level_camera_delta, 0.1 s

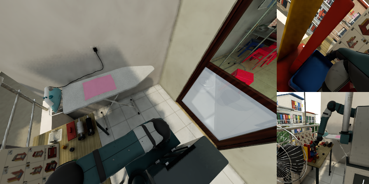R -373 876 -185, 3 100 -4, -89 1 -46, 96, tips 15 -16 120, 21 114 119, 5 114 120. Base. Head -30 53. Camera 905, 0 80 60, 100 0 0

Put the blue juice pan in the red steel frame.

R500506500500500500500t500513504i499490504m500495501 B500500500
